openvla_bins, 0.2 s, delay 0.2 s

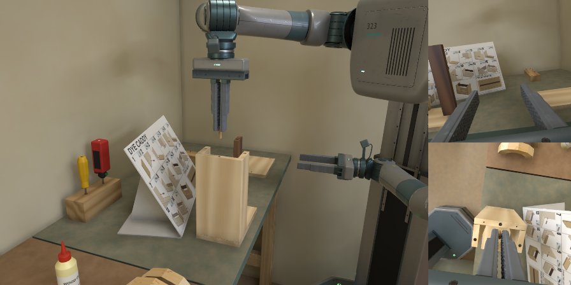R 15 -42 811, 0 95 30, -94 -11 33, 6. L 311 66 1140, -94 -10 33, 34 -28 90, 76. Base. Camera 538, 0 -95 -30

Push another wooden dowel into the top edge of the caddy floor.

128 128 128 128 128 128 0 128 128 128 128 128 128 151 128 128 128
